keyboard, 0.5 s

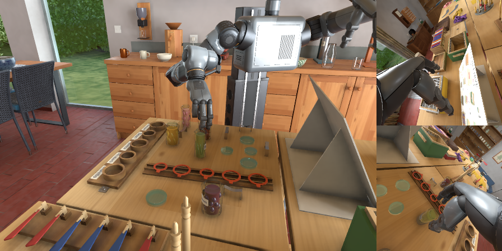R 47 318 739, -2 100 0, 15 0 -99, 62, tips 17 7 124, 27 86 124, 6 86 125, -13 40 66. L 474 74 685, 0 100 0, -25 0 97, 96, tips 17 13 122, 29 -106 123, 6 -107 125, -18 -107 121. Base. Camera 458, 0 41 91, 100 0 0

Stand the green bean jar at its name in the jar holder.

R> r2 w1 q1 l1 x1
